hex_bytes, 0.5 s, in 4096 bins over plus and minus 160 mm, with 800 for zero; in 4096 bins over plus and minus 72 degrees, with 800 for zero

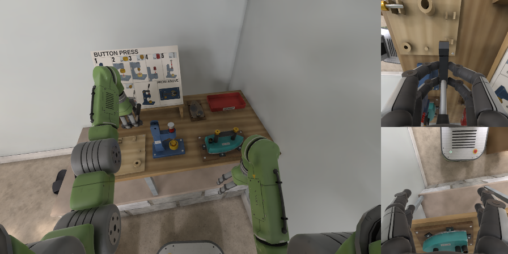R 188 615 229, 0 100 0, -100 0 -3, 126, tips 18 -74 147, 18 74 147, -18 74 147, -18 -74 147. L -274 561 519, 12 99 3, -17 -1 99, 9, tips 18 11 146, 18 -14 146, -18 -13 146, -18 11 145. Base. Camera 713, 0 75 66, 100 0 0

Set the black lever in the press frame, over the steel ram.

8007FC80180080080000080080080080080080080080080080080080033563E4F0800800800FFF800800800800800800800800800800800800800800800
